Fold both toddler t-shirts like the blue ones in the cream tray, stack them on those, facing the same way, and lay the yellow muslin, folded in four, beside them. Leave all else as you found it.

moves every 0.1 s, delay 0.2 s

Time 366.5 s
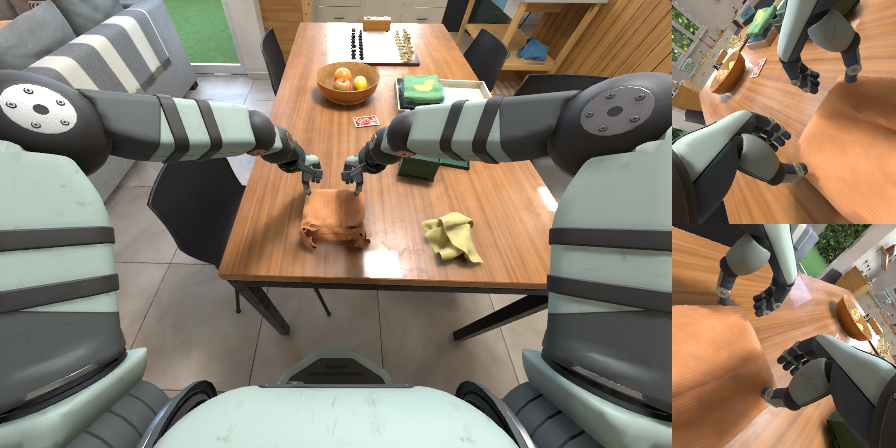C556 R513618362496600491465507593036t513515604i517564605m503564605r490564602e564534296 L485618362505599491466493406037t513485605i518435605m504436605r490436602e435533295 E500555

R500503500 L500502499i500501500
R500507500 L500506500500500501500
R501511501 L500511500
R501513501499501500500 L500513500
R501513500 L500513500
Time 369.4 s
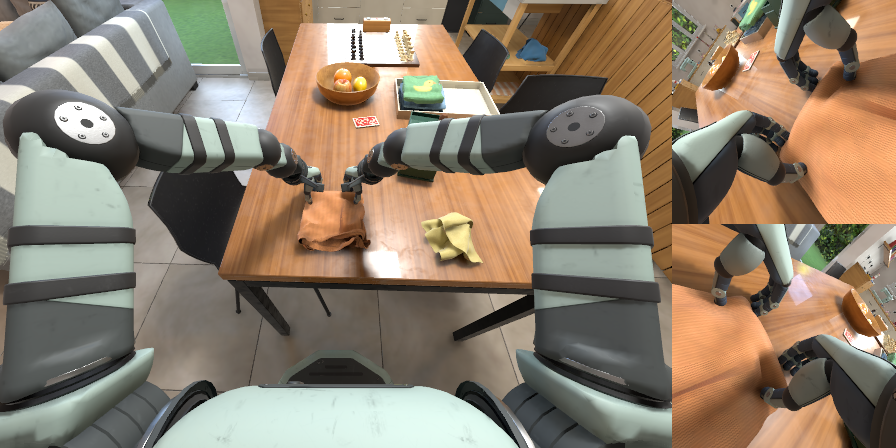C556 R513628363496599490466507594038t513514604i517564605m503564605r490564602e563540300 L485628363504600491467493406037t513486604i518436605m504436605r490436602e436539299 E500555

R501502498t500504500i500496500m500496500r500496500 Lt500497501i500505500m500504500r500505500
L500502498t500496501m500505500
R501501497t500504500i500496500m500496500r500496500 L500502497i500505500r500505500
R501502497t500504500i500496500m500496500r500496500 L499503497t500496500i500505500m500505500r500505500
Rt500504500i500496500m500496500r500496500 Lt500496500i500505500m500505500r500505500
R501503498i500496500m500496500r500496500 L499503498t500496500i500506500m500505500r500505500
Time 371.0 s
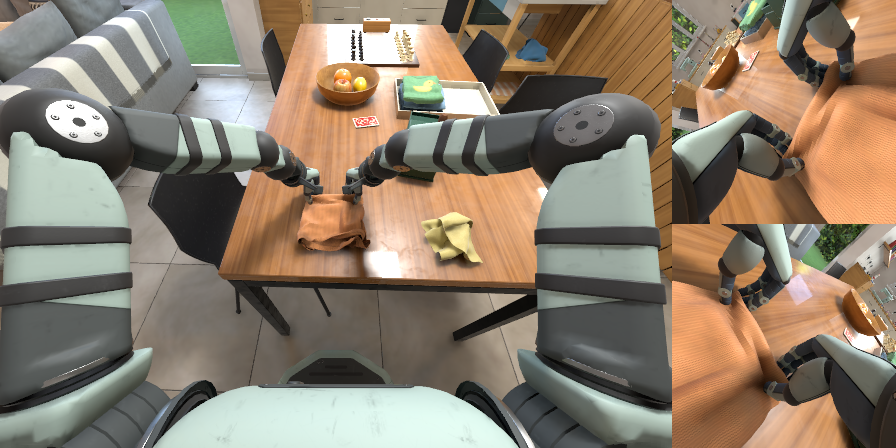C556 R513628362496599491465507594014t513522605i517549606m503548605r490548602e564539300 L484628361504600491466493406014t513479605i518452607m504454606r490457603e435538299 E500555

Ri500493499m500495500r500496500 Lm500507499
R501503498i500491498m500494499r500496500 Lt501484497i499511497m500505497
Ri500491497m500493499r500496500 Lt503470489i498518492m501509494
Rt500510498i500493498m500498499r500495500 Lt505460481i498524488m501512492
Rt501525492i498487494m501495497 Li497522488
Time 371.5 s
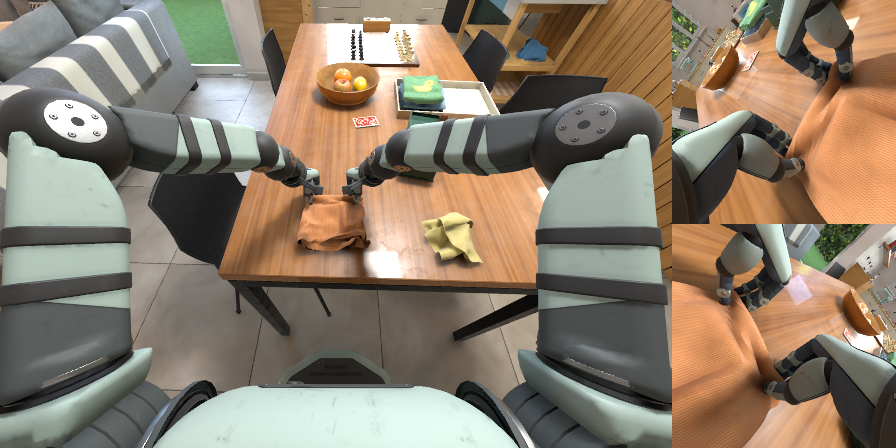C556 R513628362496599491465507594009t513520605i518542605m503542606r490542602e564539300 L484628361504600491466493406007t513476604i519456606m503458606r490462603e435538299 E500555

Rt503538484i497481490m501492495 Li496521489
Rt504540480i496477487m501490494 Lt504466482i497523489m500513493
Rt504539480i494478488m501489494 Lt504465482m500514493
Rt504538480i495476487 Li497524488r500501499
Ri496476486m501488493 Lt504465481i497525487m501515492
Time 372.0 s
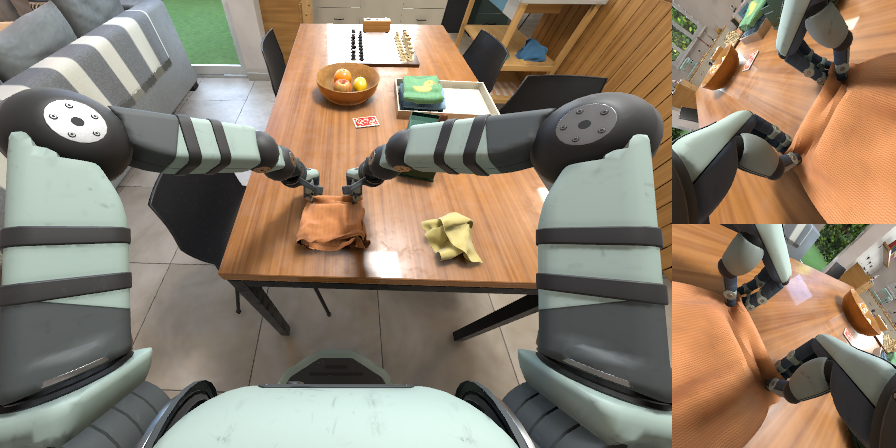C556 R513628362496599491465507594003t513526604i518542605m503541605r490539602e564539300 L484628361504600491466493406003t513472604i518456606m503457606r489461603e435538299 E500555

Rt505538480 Lt504464481m502516491
R502502499m501487493 L498502499
R502497498501500500500 L498497498i497525486
R501490497503500500500t504538480 L499490497502499500500
R501481495504500501500 L499480496504499499500t505463480
R501474494506500502500 L499472495505500499500
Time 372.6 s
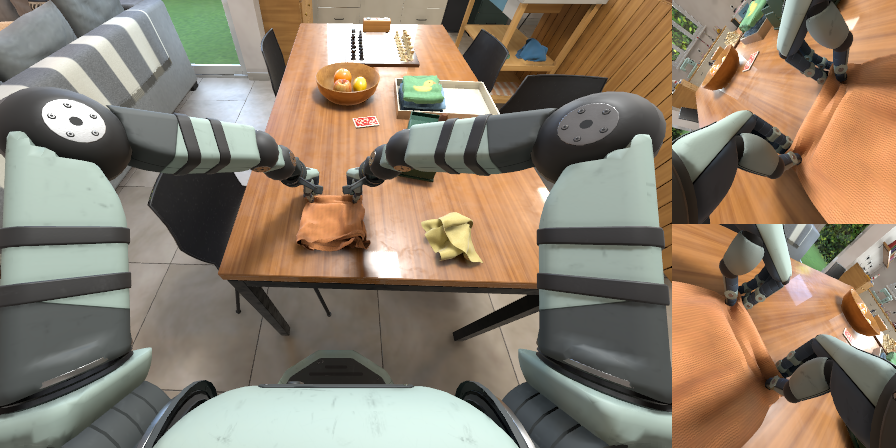C556 R513626361495600492465506594003t514526604i518542605m504542606r489540603e565538298 L484626360505600492467494406002t513472604i518457606m503458607r489462602e435536297 E500555

R501471493507500502500 L499469494507500498500
R501470491507500502500 L499470492508500498500
R501470489508500503500 L499471490508500497500
R501471488508500503500 L499471489508499497500
R501472488509501503500 L500471488509499497500
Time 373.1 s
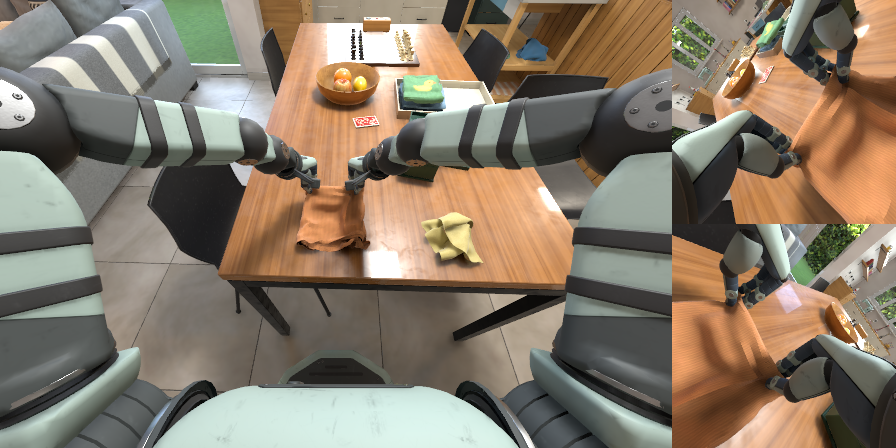C556 R514611358491599505465492594002t514527604i518542606m504542606r489540603e571529291 L484611357508600505467507406002t513472604i518457606m503458607r489462602e429527289 E500555

R501471489509501503500 L500471488509499497500
R501471491509501504500 L499471491509499497500
R501472494510500504500 L499471494510500497500
R501472497510500504500e512495488 L500472497510500497500e488495488
R501471499509501503500e510496489 L500472499510500497500
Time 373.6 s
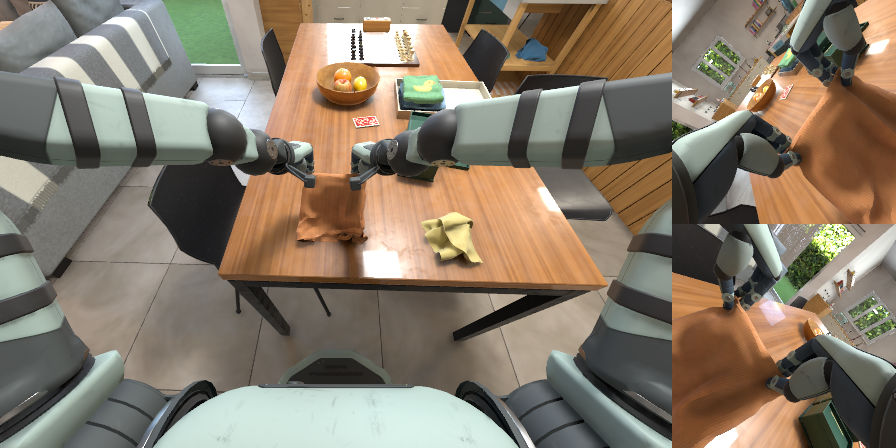C556 R514598354486597520468476592002t514527604i518542606m504542606r489540603e577522282 L484597354513597520470523408002t513471604i518456606m503457607r489462602e424520280 E500555

R500471500509501503500 L500471501510499497500
R500471501510500503500 L499470501510499496500
R500471502510500504500 L500471502510500496500
R500472503510500504500 L500472504510500497500
R500473505510500503500 L500473505510499497500
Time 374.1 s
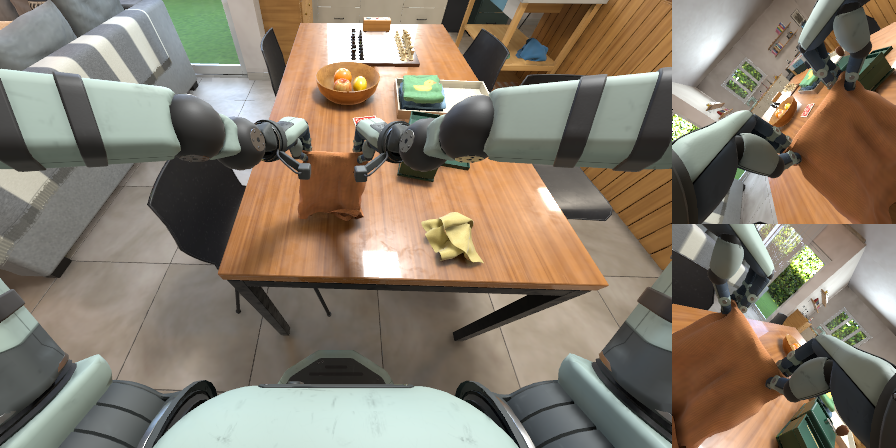C556 R514582355480591537470458586002t514528604i518542606m504542607r489540603e582519276 L484582354519591537472542413002t513471604i518456606m503457607r489462602e419517274 E500555

R501476505509501503500 L500475505509499497500
R500480505507501503500 L500481505507500498500
R500486503505500502500 L499486504505500499500
R500492502503500501500 L499492502503500499500
hold
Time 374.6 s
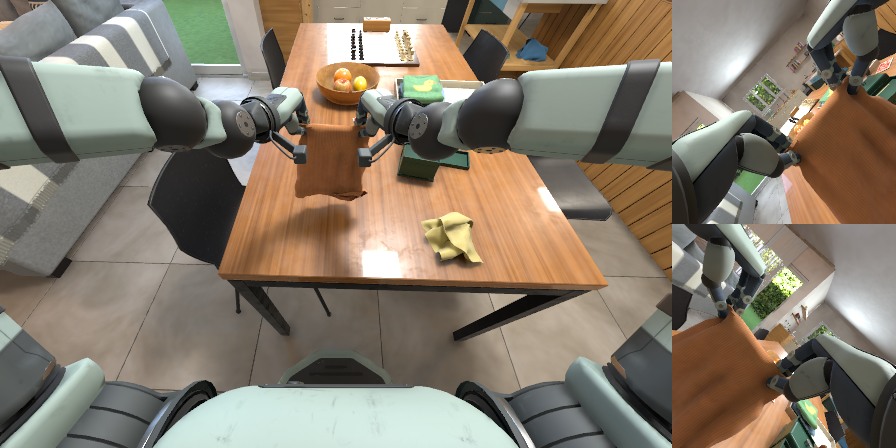C556 R514569358476583551474444579002t514528604i518542606m504543607r489540603e584518273 L484569358523583551475556421002t513471604i518456606m503457608r489462602e417516271 E500555

hold
hold
hold
hold
hold
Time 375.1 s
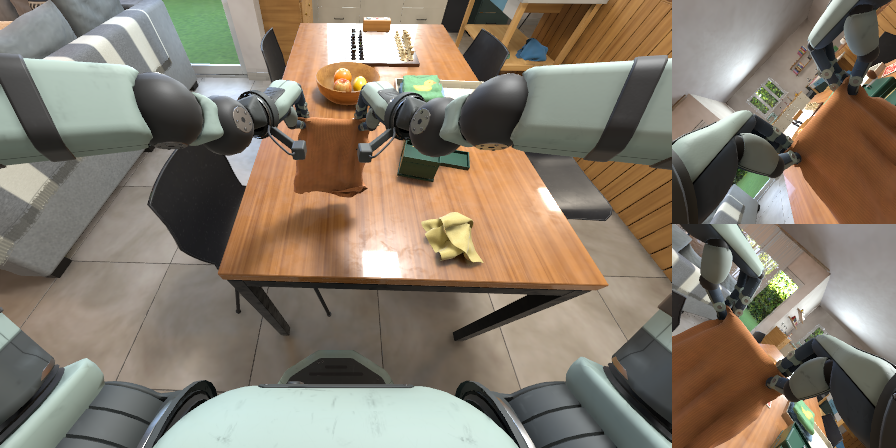C556 R514568358476582552474443578002t514528604i518542606m504543607r489540603e584518273 L484568358523582552475557422002t513471604i518456606m503457608r489462602e417516271 E500555

hold
hold
hold
hold
hold
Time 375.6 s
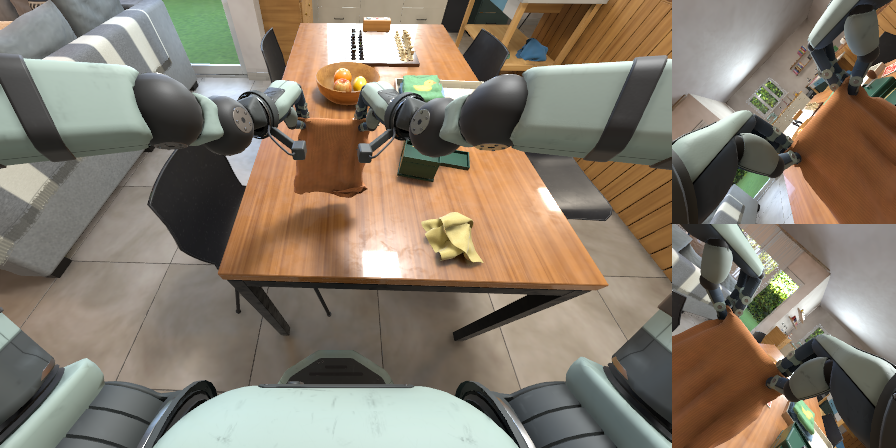C556 R514568358476582552474443578002t514528604i518542606m504543607r489540603e584518273 L484568358523582552475557422002t513471604i518456606m503457608r489462602e417516271 E500555

hold
hold
hold
hold
hold
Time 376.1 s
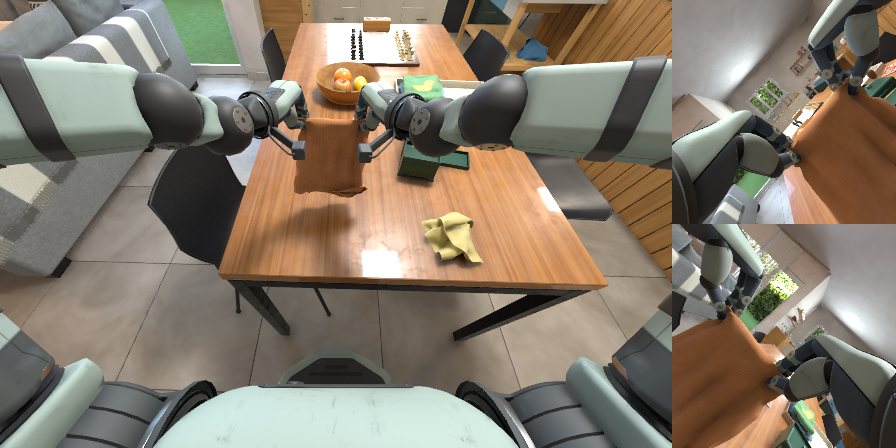C556 R514568358476582552474443578002t514528604i518542606m504543607r489540603e584518273 L484568358523582552475557422002t513471604i518456606m503457608r489462602e417516271 E500555

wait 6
R501494503502500500500 L501494502501500500500
R501488507503500501500 L501488507503500499500
R501482511504501501500 L502482511505499499500
R501478514506501502500 L501478514506499498500
R501475515507501502500 L502476515506499498500
R502476515506501502500 L502476515506499498500
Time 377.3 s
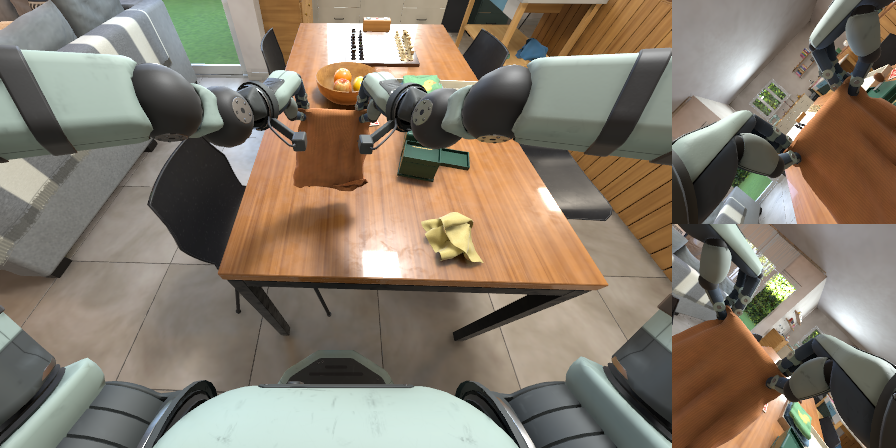C556 R514561363475578557476438574002t514528604i518542606m504543607r489540603e583517273 L485561363524578557477562425002t513471604i518456606m503457608r489462602e418516271 E500555

R501475515506501502500 L502476516506499499500
R501476516506501501500 L502476516506500499500
R501476516506501501500 L502476515507500498500
R501476515506501502500 L501477515507499498500
R502477514506501502500 L501477514506499498500
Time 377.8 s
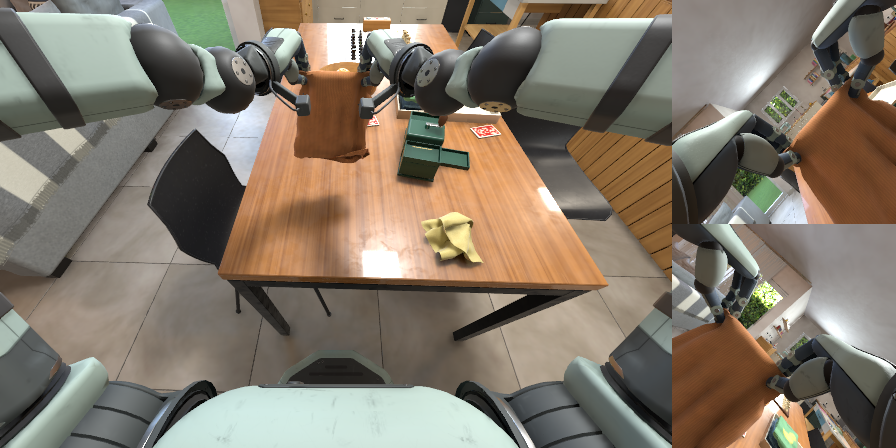C556 R515550372474572565478430568002t513528604i518542606m504543607r489540603e581517274 L486550372525572565479569431002t513471604i518456606m503457608r489462602e421516273 E500555

R501480512506501502500 L502480512505499499500
R501484509505501501500 L502484509504499499500
R501488506 L501489506503500499500
L500493502502500499500
R500498500501500500500
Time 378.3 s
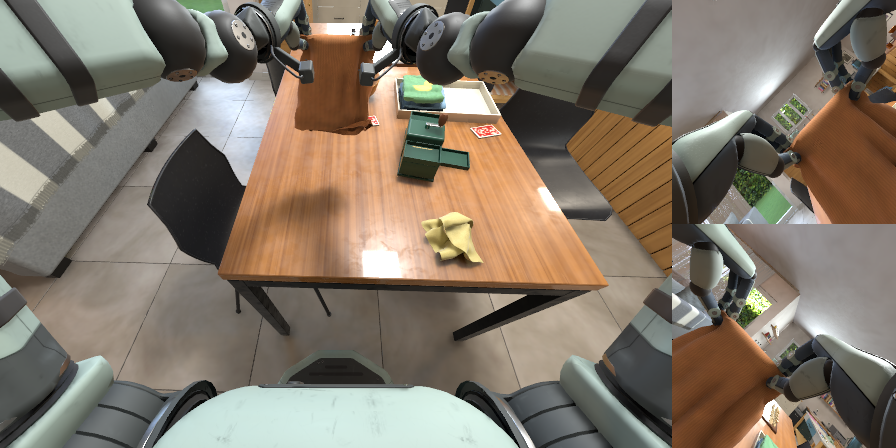C556 R516539379474565572481424562002t513528604i518542606m504543607r489540603e579517276 L486539379526565572482576438002t513471604i518456606m503457608r489462602e424516275 E500555

hold
hold
hold
hold
hold
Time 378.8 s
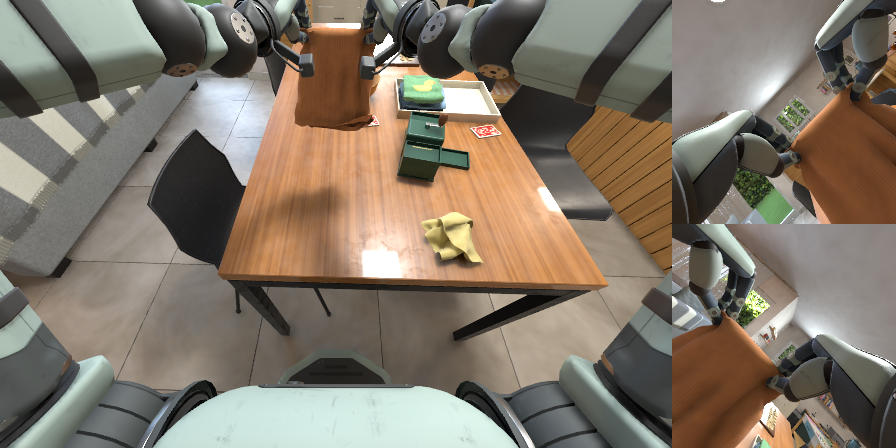C556 R516539379474564572481423562002t513528604i518542606m504543607r489540603e579517276 L486539379526564572483577438002t513471604i518456606m503457608r489462602e424516275 E500555

hold
R500495498e502499503 L500496499e499499504
R500487498e501491503 L500488499e499491504
R500480499e500483502 L500480499e500483502
R499476498e499480502 L499476498e501480501
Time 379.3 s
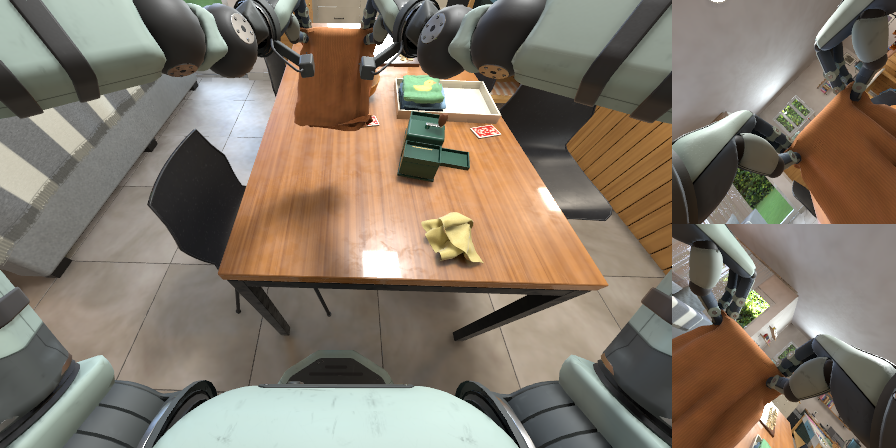C556 R516539379474564572481424562002t513528604i518542606m504543607r489540603e579518276 L486539379526564572482577438002t513471604i518456606m503457608r489462602e424516275 E500555

R499478498e499480502 L499478498e501480502
R500484499e500483503 L500484499e500483503
R500492499 L500493499
hold
R500500499
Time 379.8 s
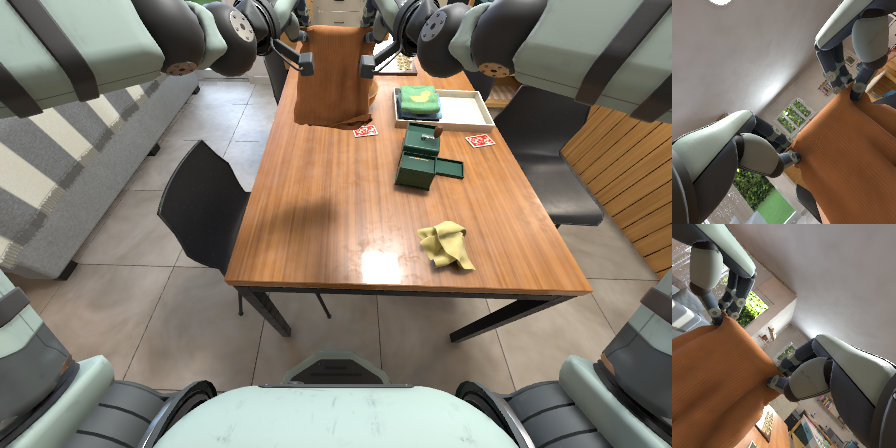C556 R516539379474564572481423562002t513528604i518542606m504543607r489540603e580518277 L486539379526564572483577438001t513471604i518456606m503457608r489462602e424516276 E500555

hold
hold
hold
L500499499
hold
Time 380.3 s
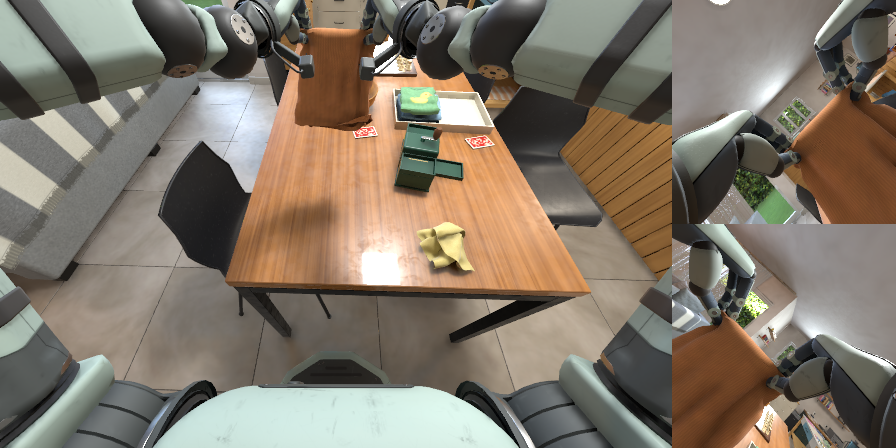C556 R516539379474564572481423562002t513528604i518542606m504543607r489540603e580518276 L486539379526564572483577438001t513471604i518456606m503457608r489462602e424516275 E500555

hold
B503498500
B509492498
B517485497
B525479496
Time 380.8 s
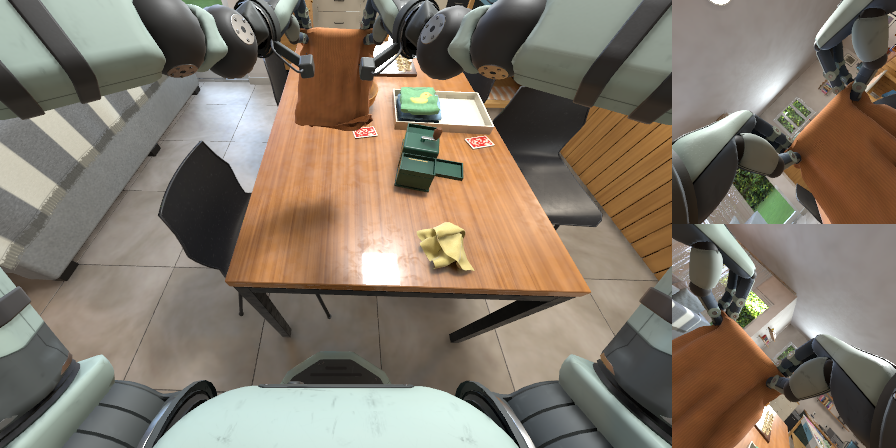C556 R516539379474564572481423561002t513528604i518542606m504543607r489540603e581518278 L486539379526564572483577438001t513471604i518456606m503457608r489462602e425516277 E500555

B532473495
B538467494
B543463493
B547460492
B549457492
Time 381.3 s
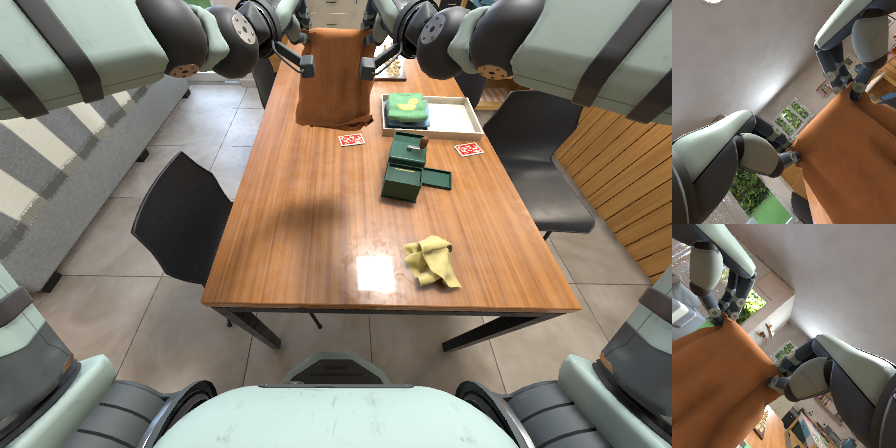C556 R516539380474564572481424562002t513528604i518542606m504543607r489540603e582518279 L486539380526564572483577438001t513471604i518456606m503457608r489462602e426517279 E500555

B551455492
B552455491
B552455491
B550457492
B547460492
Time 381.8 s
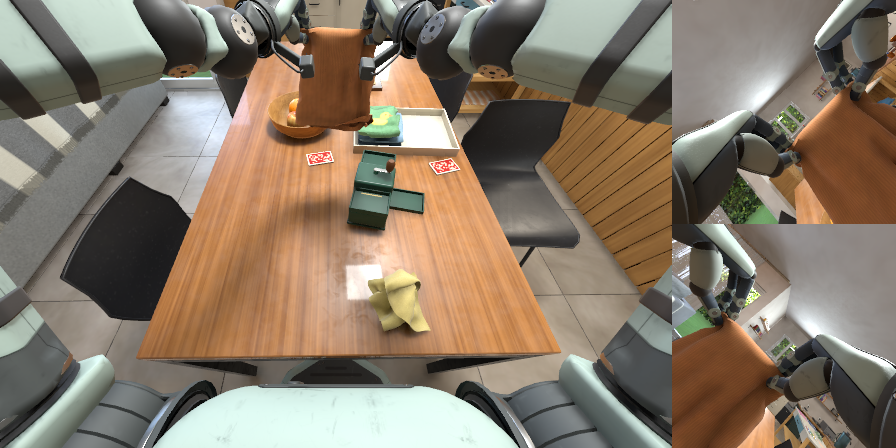C556 R516539379474564572481423562002t513528604i518542606m504543607r489540603e579518276 L486539379526564572483577438001t513471604i518456606m503457608r489462602e424516275 E500555

B544462492
B538467494
B532472495
B526478496
B519484497
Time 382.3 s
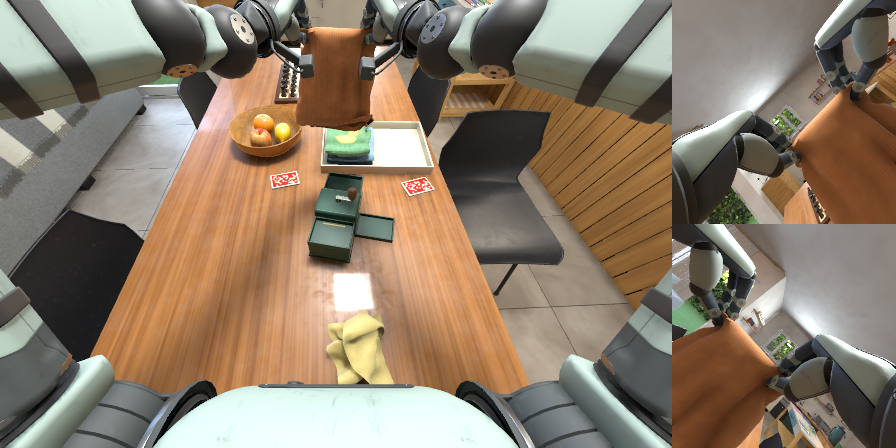C556 R515539379474564572482424562002t513528604i518542606m504543607r489540603e580518277 L486539379526564572482576438001t513471604i518456606m503457608r489462602e424516276 E500555

B511491498
hold
hold
hold
hold
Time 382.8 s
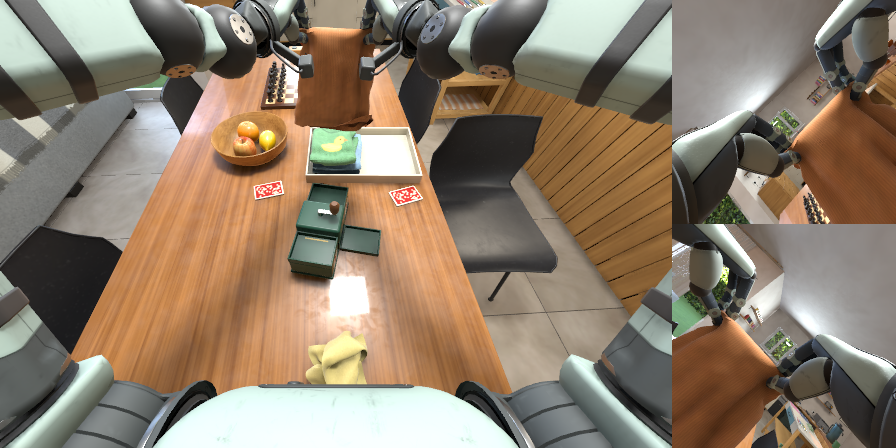C556 R515539379474564572481423562002t513528604i518542606m504543607r489540603e579518275 L486539379526564572482577438001t513471604i518456606m503457608r489462602e423516274 E500555

hold
hold
E499495
E500477
E500456
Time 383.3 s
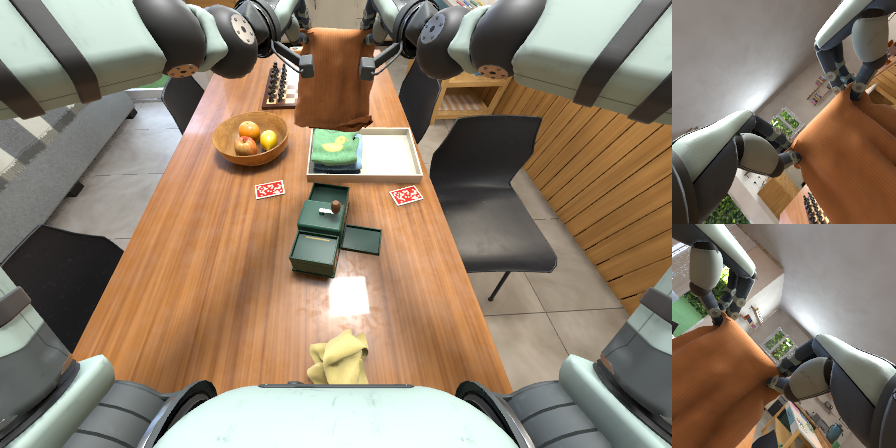C556 R516539379474564572481424562002t513528604i518542606m504543607r489540603e579518276 L486539379526564572482576438001t513471604i518456606m503457608r489462602e423516275 E500555

E500446
E500456
hold
hold
hold
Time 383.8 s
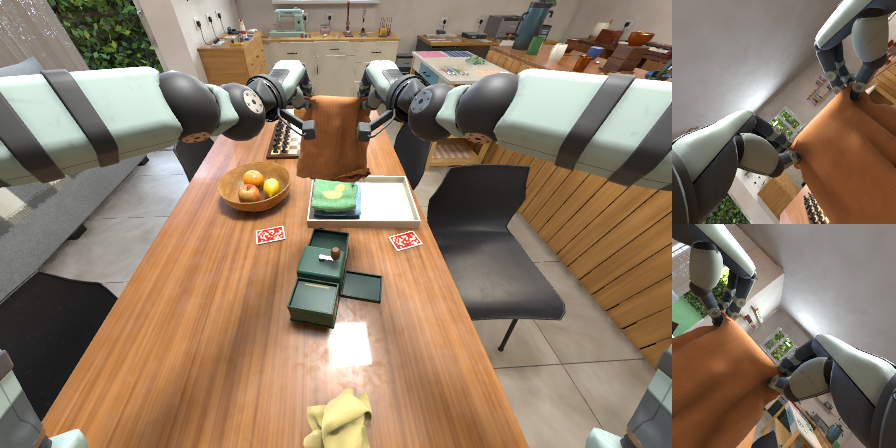C544 R515543377474564572481423562002t513528604i518542606m504543607r489540603e579522274 L486543377526564572483577438001t513471604i518456606m503457608r489462602e423521273 E500543

hold
hold
hold
hold
hold
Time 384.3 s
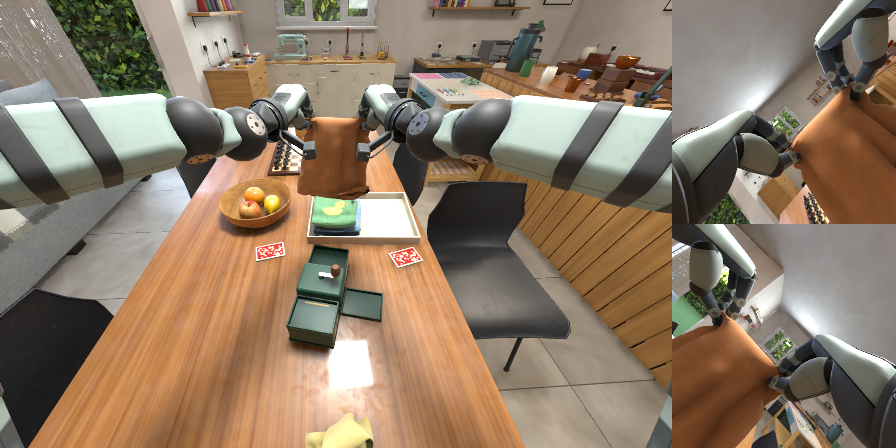C543 R515544377474564572481423562002t513528604i518542606m504543607r489540603e579523274 L486544376526564572483577438001t514471604i518456606m503457608r489462602e423521272 E500542

hold
hold
hold
hold
hold
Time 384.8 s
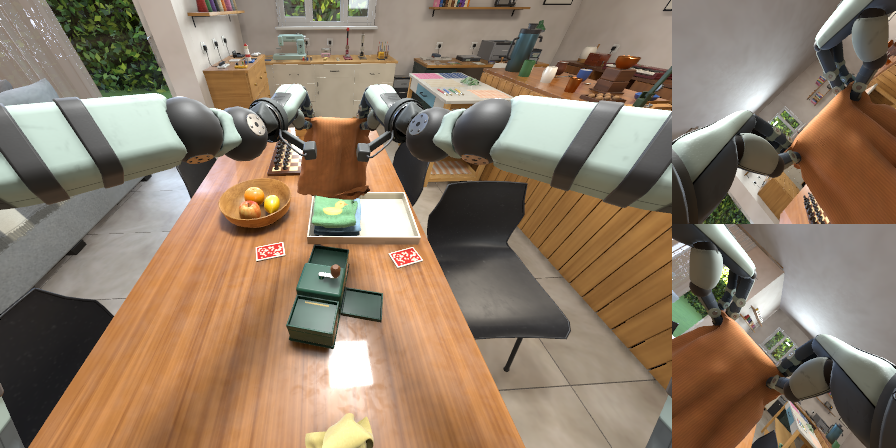C543 R515544377474564572481423562002t513528604i518542606m504543607r489540603e579523274 L486544376526564572483577438001t514471604i518456606m503457608r489462602e423521272 E500542

hold
hold
hold
B501499500
B506499500
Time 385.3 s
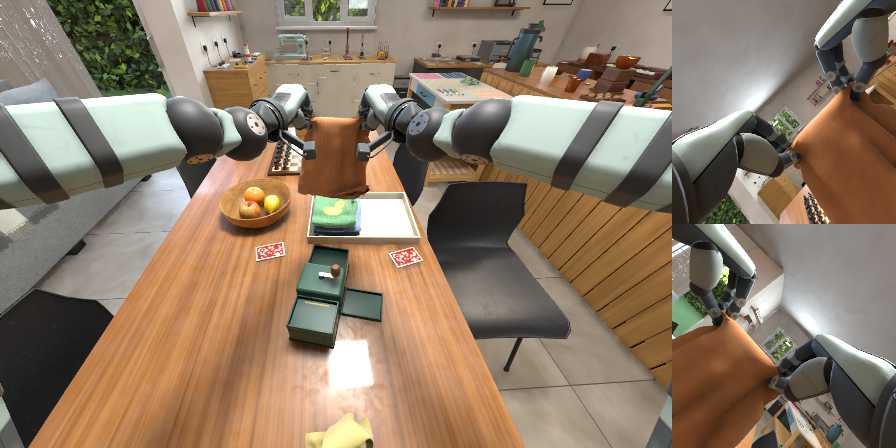C543 R515544377474564572481423562002t513528604i518542606m504543607r489540603e579523274 L486544376526564572483577438001t514471604i518456606m503457608r489462602e424521272 E500542

B516500500
B527500500
B533500499
B530500499
B518500500
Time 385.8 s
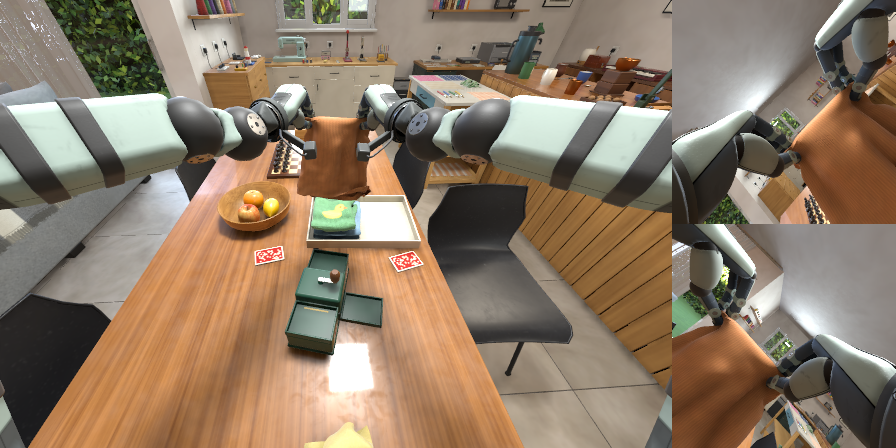C543 R515544377474564572481423562002t513528604i518542606m504543607r489540603e579523275 L486544377526564572483577438001t514471604i518456606m503457608r489462602e424521274 E500542

hold
hold
hold
hold
hold
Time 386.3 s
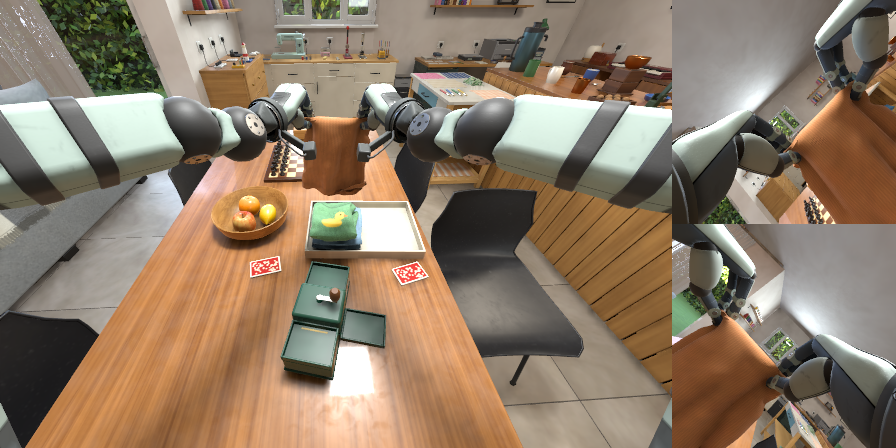C543 R515543376473564572481423561002t513528604i518542606m504543607r489540603e580523274 L486543376526564573483577439001t514471604i518456606m503457608r489462602e423521272 E500542

hold
hold
hold
hold
hold
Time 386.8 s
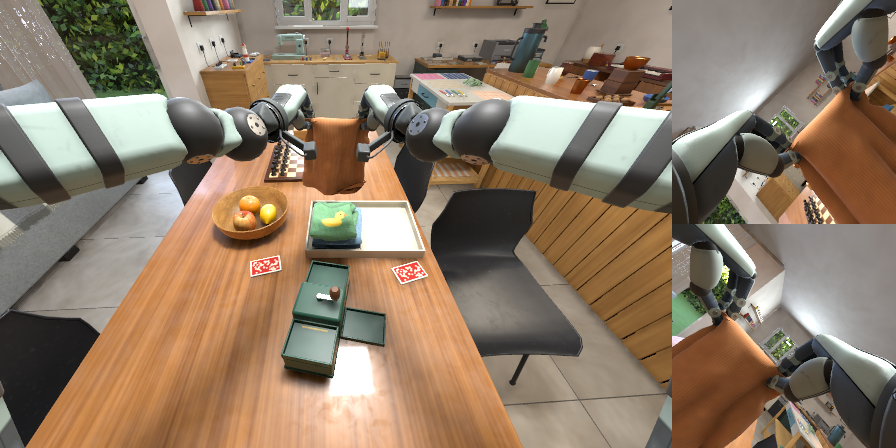C543 R515544377474564572481423562002t513528604i518542606m504543607r489540603e579523274 L486544376526564572483577438001t514471604i518456606m503457608r489462602e423521272 E500542

hold
hold
hold
hold
hold
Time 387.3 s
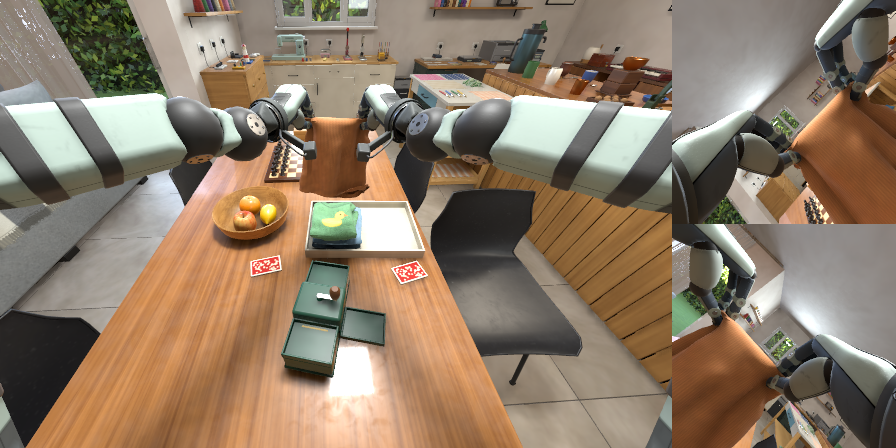C543 R515544377474564572481424562002t513528604i518542606m504543607r489540603e579523274 L486544377526564572483577438001t514471604i518456606m503457608r489462602e424521272 E500542

hold
R500500507501500500500 L500500507501500500500
R499500515 L499500515
R499502523502501501500 L499502523502499500500
R498503528503501501500 L499503527503499500500
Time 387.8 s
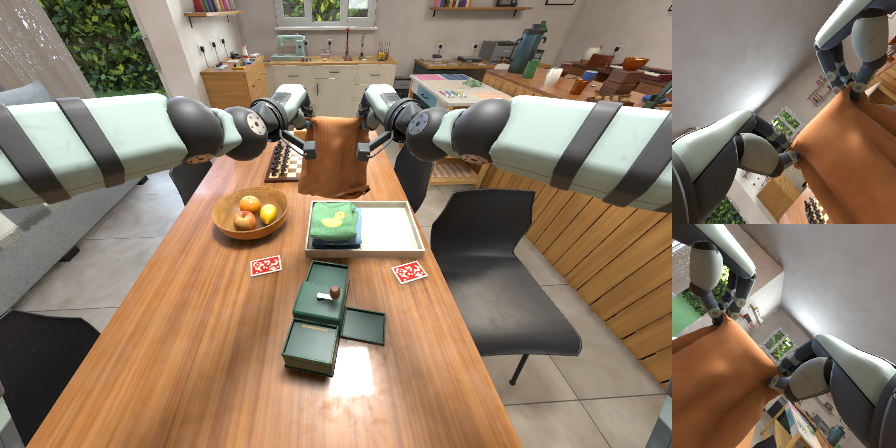C543 R515544380474564572481423561002t513528604i518542606m504543607r489540603e578524276 L486544380526564573483577439001t514471604i518456606m503457608r489462602e425522275 E500542

R499504529503501501500 L499505529503499499500
R499505528503501501500 L499506528503499499500
R499506526503501500500 L499506526503499500500
R498507525503501500500 L499507524503499500500
R498508523503501501500 L499508523503499499500
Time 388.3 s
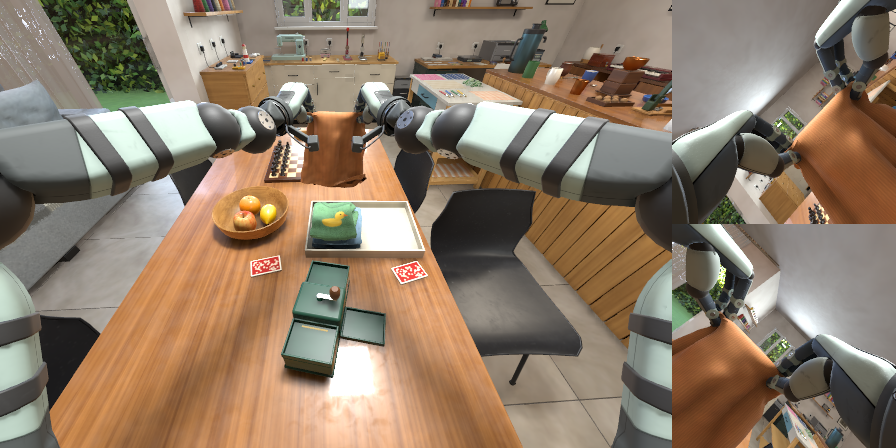C543 R515547395474560576483420558002t513528604i518542606m504543607r489540603e571530285 L485547395525560576484580442001t513470604i518456606m503457608r489462602e431529284 E500542

R499510522502502501500 L499510522502499499500
R500511521502502501500 L500511521502499500500
R499511520 L500511520502498500500
R499511518502501500500 L500511518502498500500
R500511516502501501500 L500511516502499499500
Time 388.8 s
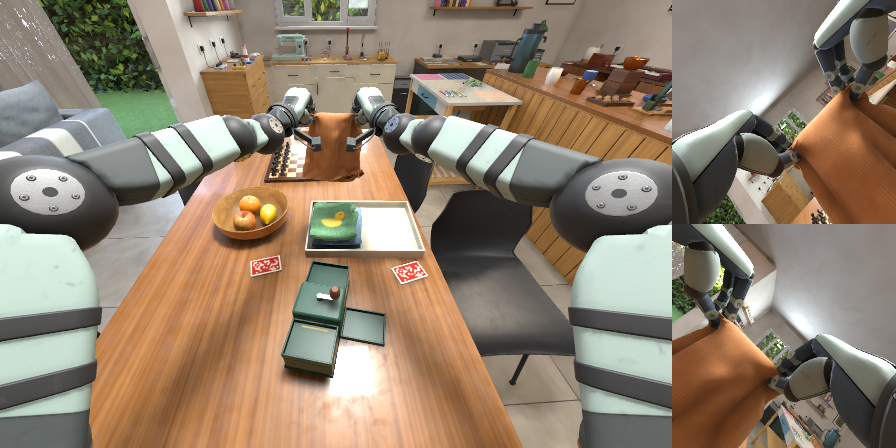C543 R514552407476557578485418556002t513528604i518542606m504543607r489540603e563539294 L485552407524558578486582444001t513470604i518456606m503457608r489462602e438538293 E500542

R499513515502501501500 L499513514502499499500
R500515514502501500500 L499516514502499500500
R500519513502501500500 L500519514502499500500
R500521512502501501500 L500521512
R500524511 L500524511502499499500
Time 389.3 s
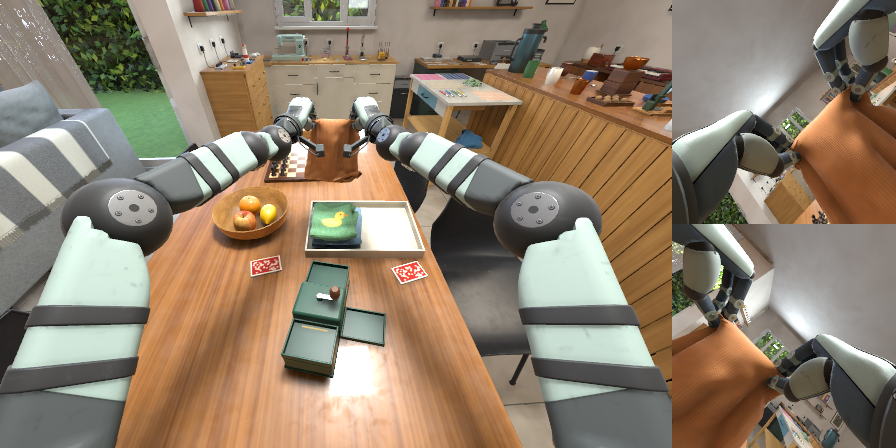C543 R514559416477555580487417554002t513528604i518542606m504543607r489540603e557550300 L484559416522555580487583446001t513470604i518456606m503457608r489462602e443549299 E500542

R500525510501501500500 L500525510
R500524508501502500500 L500525508501499500500
R499522506 L500522506501499500500
R500517503 L500517503501499500500
R500513500501500500500 L500512500501499500500
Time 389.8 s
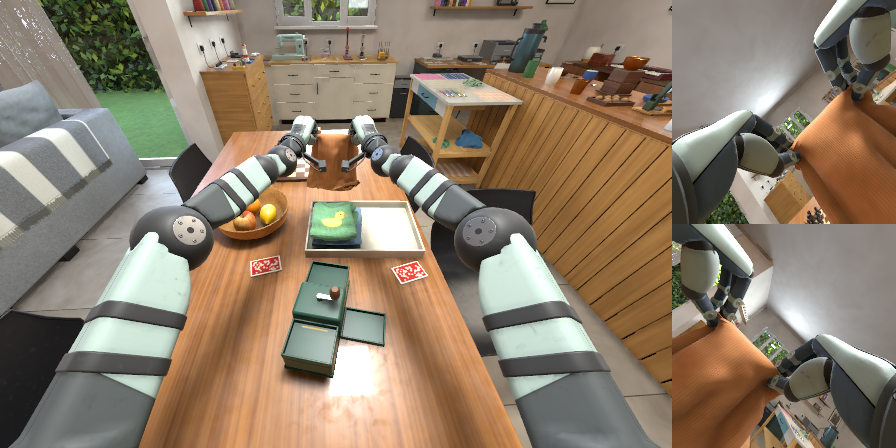C543 R514574423478554582488416552002t513528604i518542606m504543607r489540603e551563304 L484574423521553582489585448001t513470604i518456606m503457608r489462602e449562303 E500542

R501506498 L500506498
hold
hold
hold
hold
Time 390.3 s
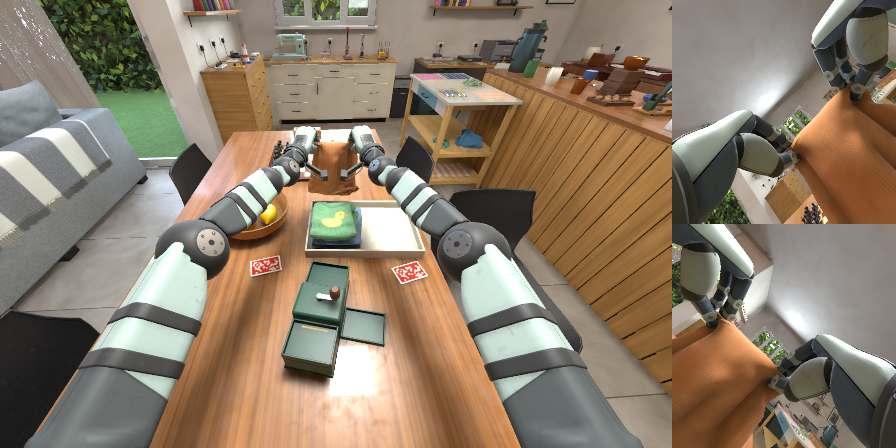C543 R514577424478553582488415552002t513528604i518542606m504543607r489540603e549567305 L485577424521553582489585448001t513470604i518456606m503457608r489462602e450566304 E500542

hold
R501499495 L499498496
L499498495
hold
hold
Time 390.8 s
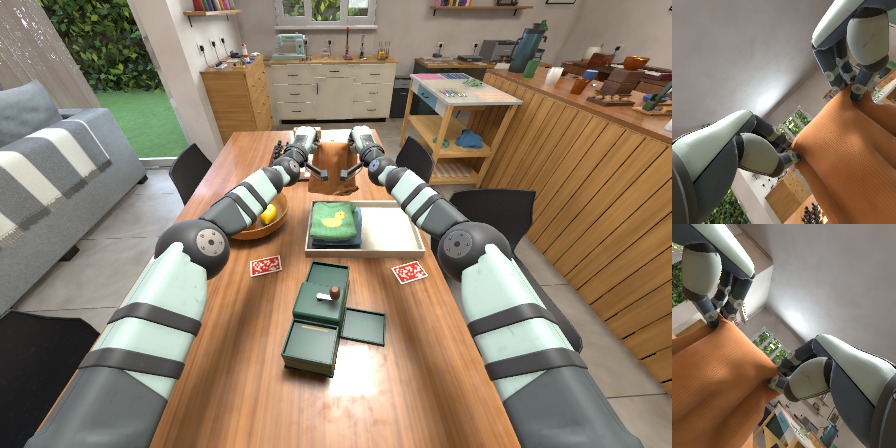C543 R514577424478553582488415552002t513528604i518542606m504543607r489540603e550566304 L484577424520553582489585448001t513470604i518456606m503457608r489462602e449565304 E500542

hold
hold
hold
hold
hold
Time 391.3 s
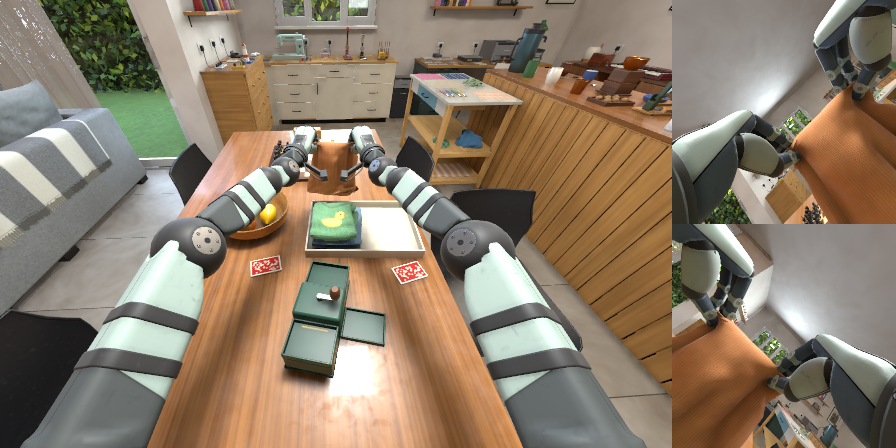C543 R514577424478553582488415552002t513528604i518542606m504543607r489540603e550566304 L484577423520553582489585448001t513470604i518456606m503457608r489462602e449565304 E500542

hold
hold
hold
hold
hold
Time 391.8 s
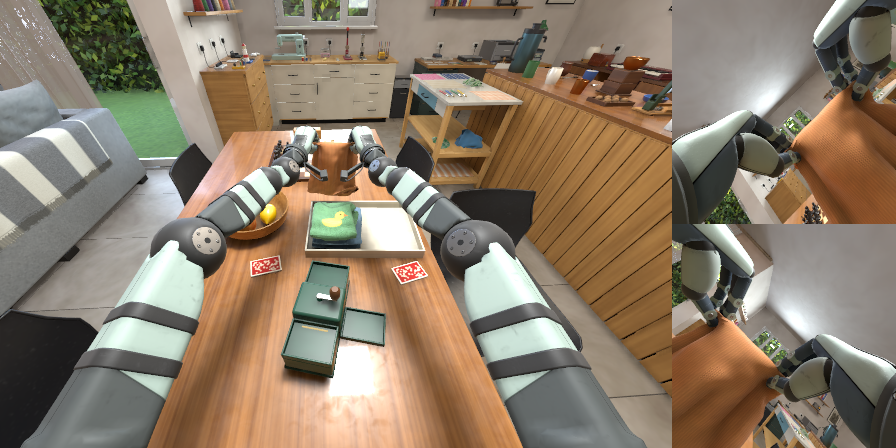C543 R514577424478553582488415552002t513528604i518542606m504543607r489540603e550566304 L484577423520553582489585448001t513470604i518456606m503457608r489462602e449565304 E500542

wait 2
R502503497 L501503497
R503507497500500501500 L502508498
R504512498 L504512498500501499500
R504514498 L504514498
R503515497500499501500 L503515497
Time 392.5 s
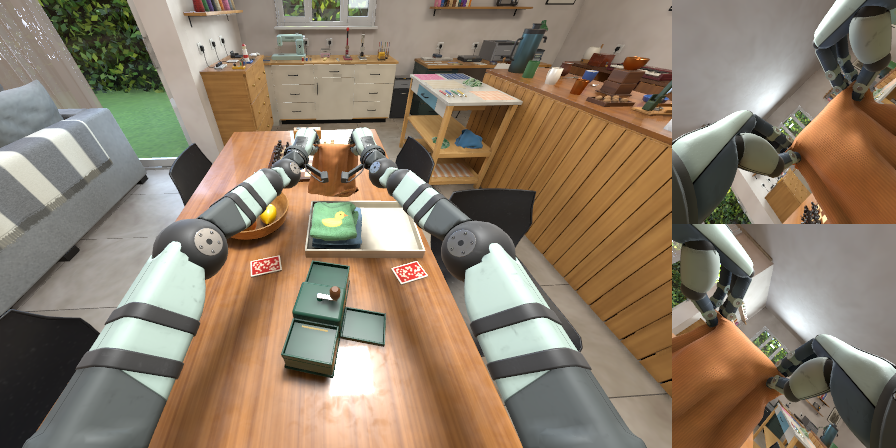C543 R515580424478553582489415552002t513528604i518542606m504543607r489540603e551568305 L485580424521553582489585448001t513470604i518456606m503457608r489462602e450567304 E500542

R503514496 L502515496499501500500
R501514494 L501514494
R500514491499500500500 L500514491498501500500
R500513489497499499500 L499513488497501500500
R501511487496499499500 L499512487496501501500
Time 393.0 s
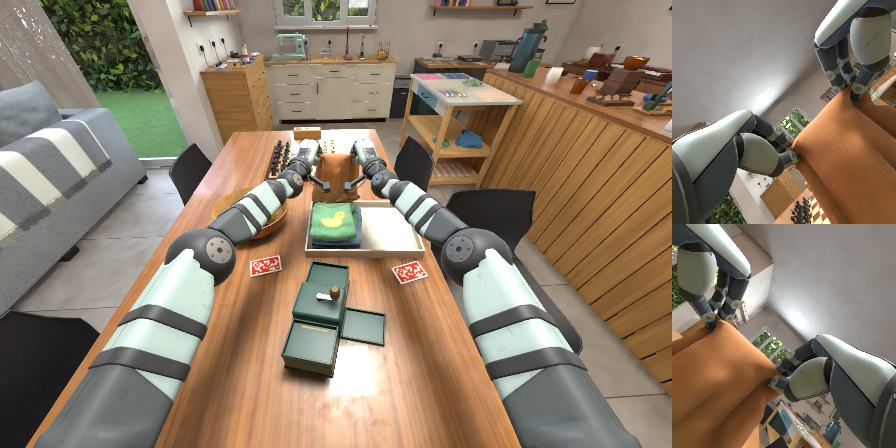C543 R516589423477554581489416553002t513528604i518542606m504543607r489541603e553570305 L487589422523555581489584447001t514470604i518456606m503457608r489462602e449570305 E500542

R500512486495499499500e511496500 L500512487496501501500
R501511487496499499500 L500511487496501501500e490497499
R500512488496499499500 L500511487495501501500
R500511488495499499500 L499511488495500501500
R500511487495499499500 L499511487496501501500
